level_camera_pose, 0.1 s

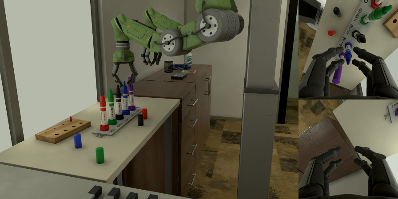R 11 194 1561, 0 100 0, -76 0 -65, 31, tips 19 -24 147, 18 24 146, -18 23 147, -18 -23 146. L -114 238 1207, 1 100 0, -98 1 -19, 23, tips 19 19 147, 18 -20 147, -18 -18 146, -18 18 145. Base. Camera 398, -1 25 97, 100 2 0
R503548640500600500424500435031t500500500i500500500m500500500r500500500 L471560552501600500402501481023t500500500i500500500m500500500r500500500 B500500500

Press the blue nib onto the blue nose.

Rt500501499 L472560552501600500402501481023m500499500r500501500
